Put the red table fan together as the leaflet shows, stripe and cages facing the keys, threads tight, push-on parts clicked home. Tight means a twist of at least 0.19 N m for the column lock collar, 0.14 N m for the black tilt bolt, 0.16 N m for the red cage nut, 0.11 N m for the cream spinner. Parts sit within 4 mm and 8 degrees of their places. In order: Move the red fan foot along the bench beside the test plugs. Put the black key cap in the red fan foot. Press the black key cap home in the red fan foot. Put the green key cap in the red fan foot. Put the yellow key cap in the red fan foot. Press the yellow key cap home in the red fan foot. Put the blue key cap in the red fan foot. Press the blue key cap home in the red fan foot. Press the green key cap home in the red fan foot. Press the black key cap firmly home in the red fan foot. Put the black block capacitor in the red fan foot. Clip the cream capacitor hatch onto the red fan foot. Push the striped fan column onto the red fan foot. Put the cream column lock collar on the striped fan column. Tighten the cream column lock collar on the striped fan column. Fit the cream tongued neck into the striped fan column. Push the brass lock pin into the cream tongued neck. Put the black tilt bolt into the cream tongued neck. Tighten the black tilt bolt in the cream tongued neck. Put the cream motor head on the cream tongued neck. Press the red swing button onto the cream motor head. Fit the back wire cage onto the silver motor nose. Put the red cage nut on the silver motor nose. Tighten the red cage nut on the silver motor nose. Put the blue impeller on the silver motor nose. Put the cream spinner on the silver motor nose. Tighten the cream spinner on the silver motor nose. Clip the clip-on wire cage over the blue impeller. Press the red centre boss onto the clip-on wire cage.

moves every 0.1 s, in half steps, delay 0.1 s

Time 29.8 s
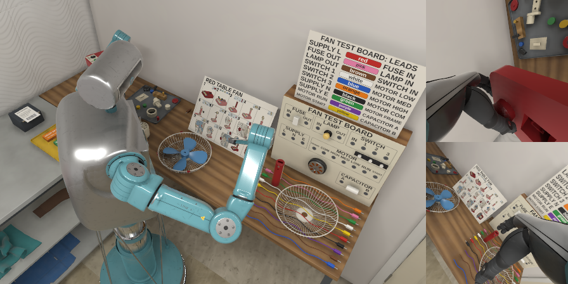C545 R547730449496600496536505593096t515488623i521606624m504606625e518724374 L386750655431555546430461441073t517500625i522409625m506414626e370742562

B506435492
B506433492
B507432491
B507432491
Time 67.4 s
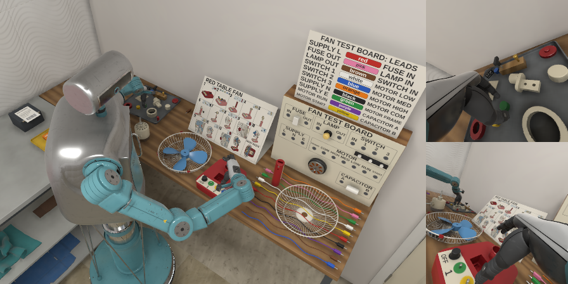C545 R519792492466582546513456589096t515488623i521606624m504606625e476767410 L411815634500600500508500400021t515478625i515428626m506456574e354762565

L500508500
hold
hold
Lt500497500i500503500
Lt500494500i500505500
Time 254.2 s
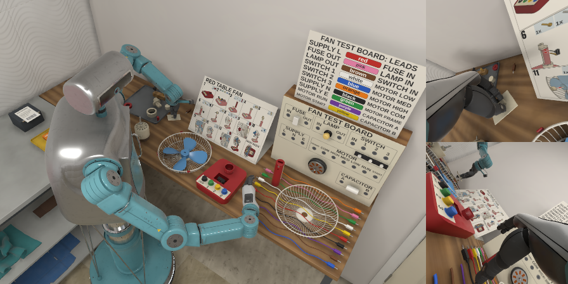C545 R548799470530570564489436576096t515488623i521606624m504606625e472770404 L462796583496599490513491401008t515463625i521439626m504440625e413724605

L570492404497528497500e598520473
L567494404498526496500e596522466
L567494404498526496500e596520458
L568496402500528497500e596518449
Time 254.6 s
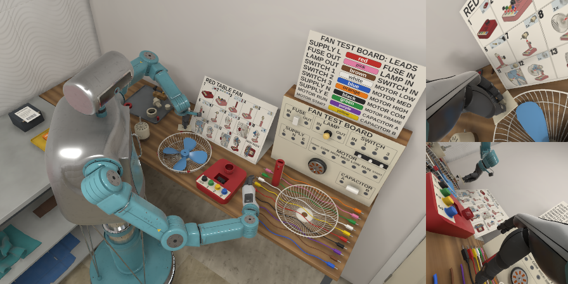C545 R548799470530570564489435576096t515488623i521606624m504606625e472770404 L476794562496599490492490401008t515463625i521439626m504440625e434728598

L569496401501528496500e592516441
L566496398501528496500e588514434
L566496398501530496500e583506427
L566498395503530494500e582488420
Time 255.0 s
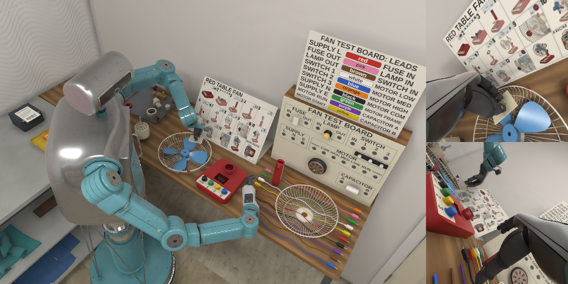C545 R548799470530570564489435576096t515488623i521606624m504606625e472770404 L491794541496600492471492405008t515463625i521439626m504440625e454731583

L565498397503528494500e573484418
L558500407503526494500e558494423
L550502419503524497500e544502429
L542504430503520497500e534502436
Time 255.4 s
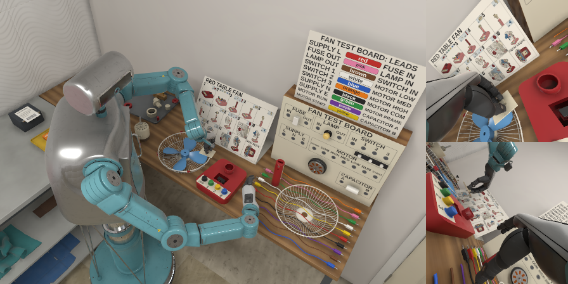C545 R548799469530570564489435576096t515488623i521606624m504606625e472770404 L504794521498600496453495412008t515463625i521439626m504440625e467729566

L538504438503518497500
L534508442503516497500
L532510448503516497500
L528514452503514497500
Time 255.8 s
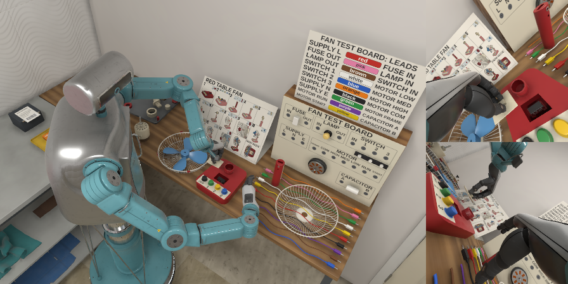C545 R548799469530570564489435576096t515488623i521606624m504606625e472770404 L512795508499600498442498419008t515463625i521439626m504440625e472730554

L526518454503512497500
L522526458501508499500
L520534467500504497500
L512534481e502512474
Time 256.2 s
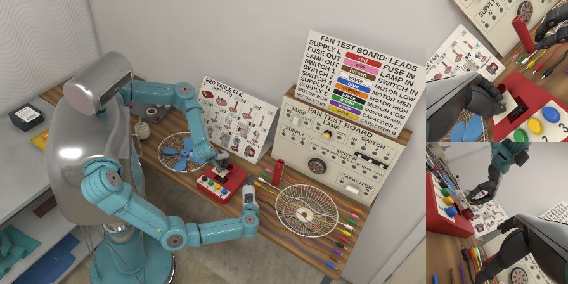C545 R548799469530570564489435576096t515488623i521606624m504606625e472770404 L517801499500600500437500422008t515463625i521439626m504440625e474734544

L504528493499502499500
L501516499t499494498m500502499
L500508500500500500500
L500504500
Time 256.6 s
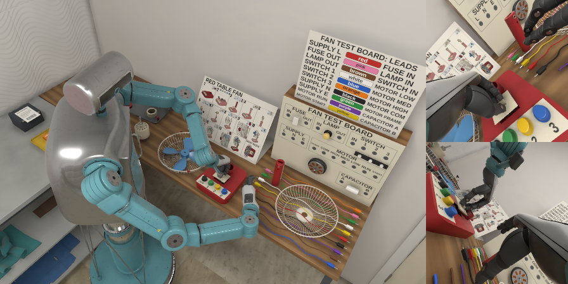C545 R548799470530570564489435576096t515488623i521606624m504606625e472770404 L518805498500600500436500423008t514463625i521440626m504439625e474735542

hold
hold
hold
L499508499499498499500
L497516497500498497500
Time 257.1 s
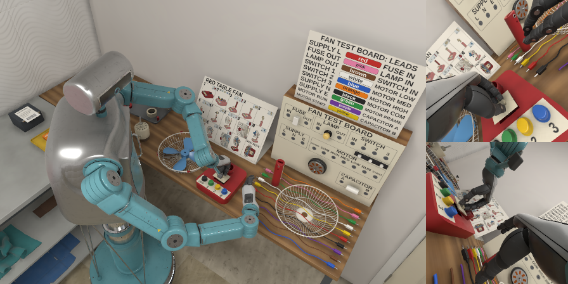C545 R548799469530570564489435576096t515488623i521606624m504606625e472770404 L518806498501600499437500422008t514463625i521440626m504439625e473736542

L499516499500498497500
L500510500
L500508500
L501508501
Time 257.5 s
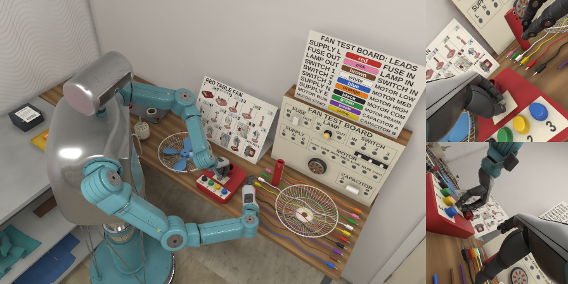C545 R548799469530570564489435576096t515488623i521606624m504606625e472770404 L517808498502600499438501422008t514463625i521440626m504440625e473737542

hold
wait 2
L500504503
L500500503
L501498501
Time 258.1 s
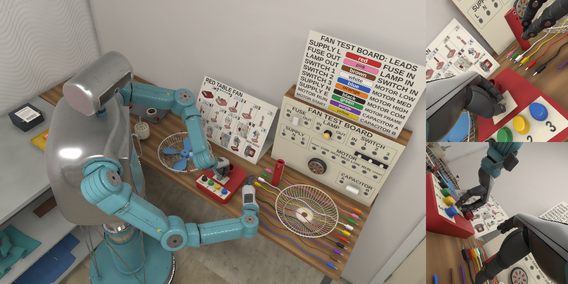C545 R548799469530570564489435576096t515488623i521606624m504606625e472770404 L517808498502600499438501422008t514463625i521440626m504440625e473737542

hold
L503500500
hold
L500502500
L500504500
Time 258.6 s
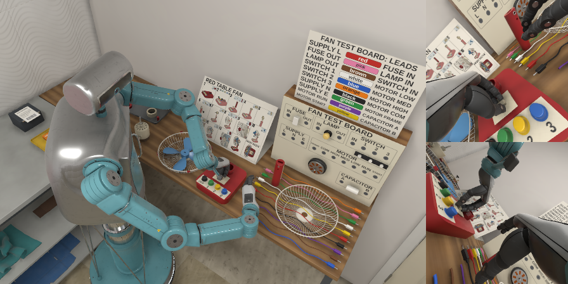C545 R548799469530570564489435576096t515488623i521606624m504606625e472770404 L517808498502600499438501422008t514463625i521440626m503440625e473737542

Lt501493498i500504498m501501500
L501504501
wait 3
L503500500
L503498500
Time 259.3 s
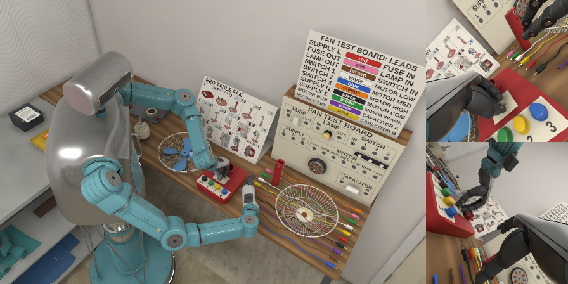C545 R548799469530570564489435576096t515488623i521606624m504606625e472770404 L517808498502600500438501422008t515463625i521440625m504440626e473737542

L503496500
L501496501
hold
hold
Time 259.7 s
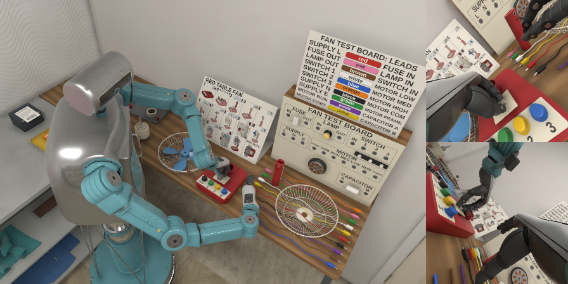C545 R548799469530570564489435576096t515488623i521606624m504606625e472770404 L518807498502600499438501422008t515463625i521440625m504440626e473737542

hold
L501502501502502504500
L501502501500502508500
L501504501500502506500
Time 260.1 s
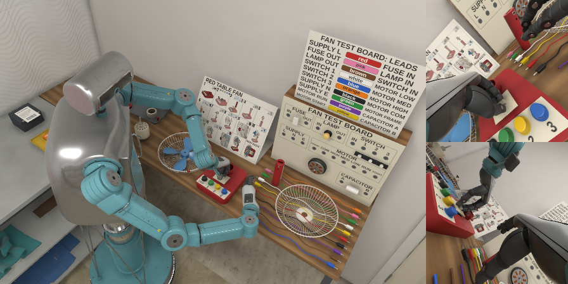C545 R548799469530570564489435576096t515488623i521606624m504606625e472770404 L517807498499600500437499422008t515463625i521440625m504440626e473737541

hold
hold
L501504501
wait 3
L500506500
hold
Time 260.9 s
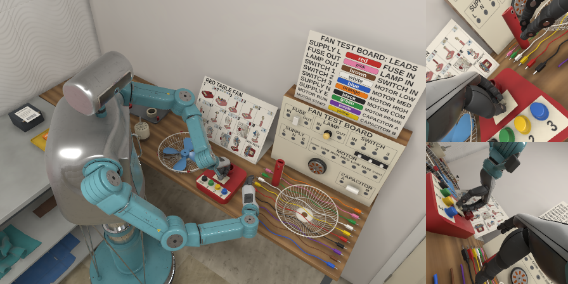C545 R548799469530570564489435576096t515488623i521606624m504606625e472770404 L517807498499600500437499422008t515463625i521440625m504440626e473737541

L503504500
L503504503
hold
hold
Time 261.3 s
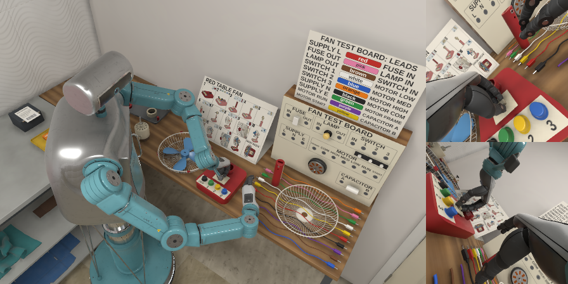C545 R548799469530570564489435576096t515488623i521606624m504606625e472770404 L517808498499600500437499422008t515463625i521440625m504441625e473737541

hold
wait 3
L501500501
L501496501
L501496501503502494500
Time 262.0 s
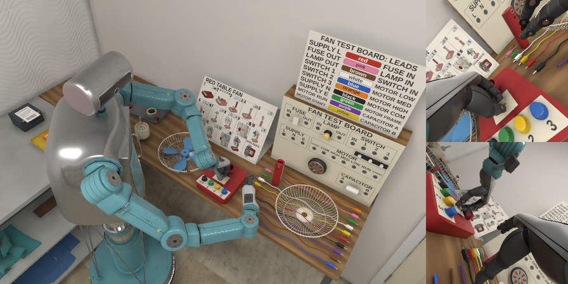C545 R548799469530570564489435576096t515488623i521606624m504606625e472770404 L517808498499600500437499422008t515463625i521440625m504440626e473737541

L503498500505504488500
L501500499504502490500
L500502500
L500504500
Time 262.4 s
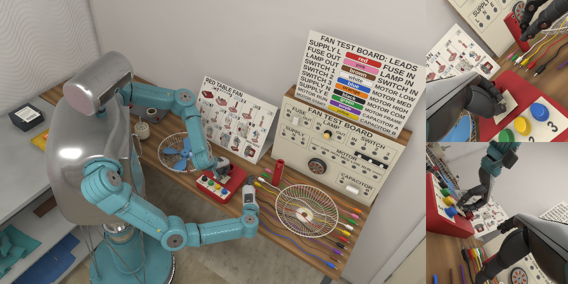C545 R548799469530570564489435576096t515488623i521606624m504606625e472770404 L518807498505600503436505423008t515463625i521440625m504440626e473737541

L501506501
hold
hold
hold
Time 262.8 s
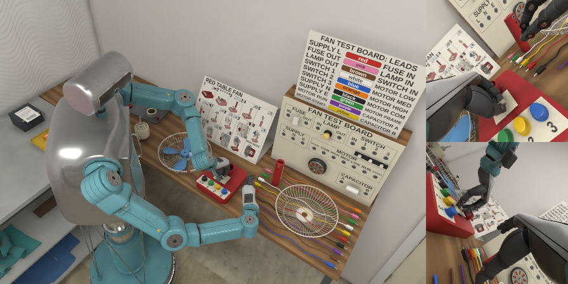C545 R548799469530570564489435576096t515488623i521606624m504606625e472770404 L518807498505600503436506423008t515463625i521440625m504440625e473737541

L501496501499500504500
L501486501496500507500
L501478501495498509500e505480507
L500478500496498510500
L499486499
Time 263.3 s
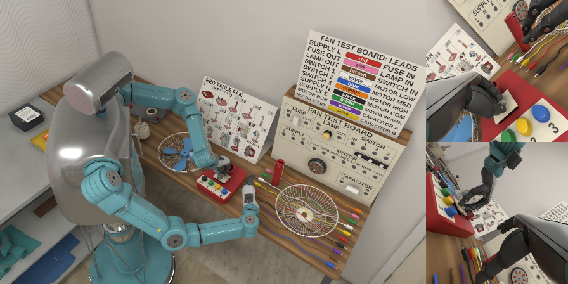C545 R548799470530570564489435576096t515488623i521606624m504606625e472770404 L518804498500600501437501423008t515463625i521440625m504439626e474734542

hold
L500498500
hold
hold
hold
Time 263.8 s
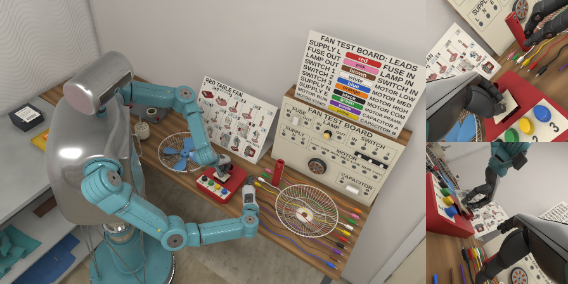C545 R548799469530570564489435576096t515488623i521606624m504606625e472770404 L518803498498600500437499423008t515463625i521440625m504439626e474734542

L500512500499500504500
L501522501497498506500t501493498i499503499m500503499
L501522501499498504500
L500514500
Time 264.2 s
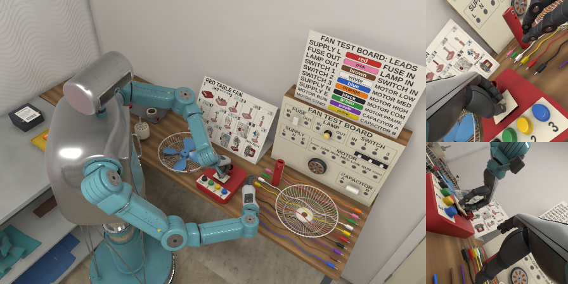C545 R548799470530570564489435576096t515488623i521606624m504606625e472770404 L518806498495600499438496422008t515463625i521440625m504440626e474736541

L500508500
hold
hold
hold
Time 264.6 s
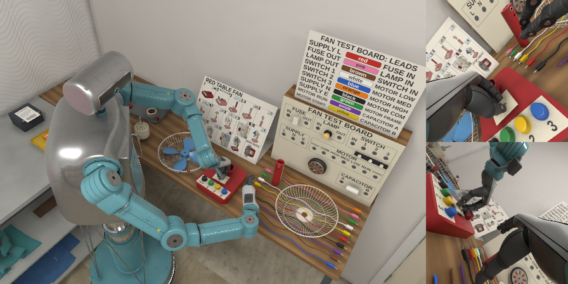C545 R548799469530570564489435576096t515488623i521606624m504606625e472770404 L517807498495600500438497422008t516463625i521440625m504441625e473736541

hold
Lt500489497i500506499
Lt500486495i500508498m500503498
Lt500486495
Lt500486495i500508497
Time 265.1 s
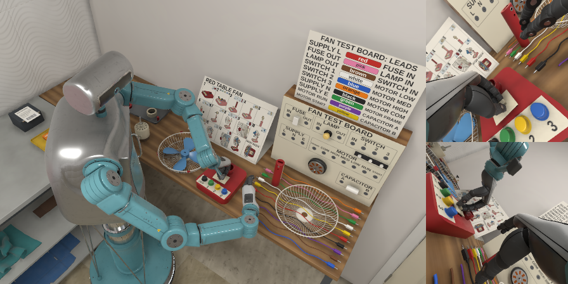C545 R548799469530570564489435576096t515488623i521606624m504606625e472770404 L517807498495600500438497422007t515462625i521440625m504441625e473736541

hold
hold
L500500500504500496500
L499500499509500490500t500488496i500507498m500503499
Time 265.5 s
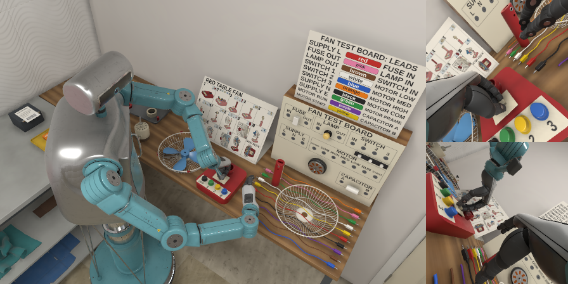C545 R548799469530570564489435576096t515488623i521606624m504606625e472770404 L517807498496600500438497422007t515462625i521440625m504441625e474737540

L497498497511500488500t500489496
L496496496509500490500i499506498
L498498496507500493500t500490497
hold
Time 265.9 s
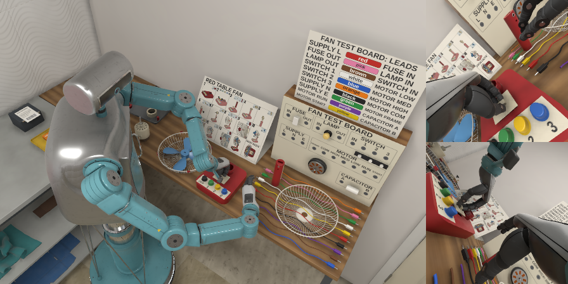C545 R548799469530570564489435576096t515488623i521606624m504606625e472770404 L517807498504600507438508422007t515462624i521440625m504440625e474737538

L500500500i500506498
hold
Lm500503499
hold
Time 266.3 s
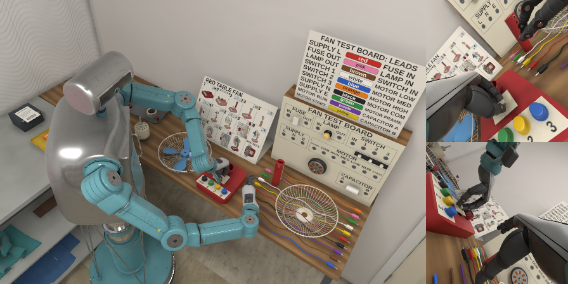C545 R548799469530570564489435576096t515488623i521606624m504606625e472770404 L517807498504600508438509422007t515463625i521440625m504440625e474737538

hold
L500502500499502499500
L500504500497504497500
L499506501
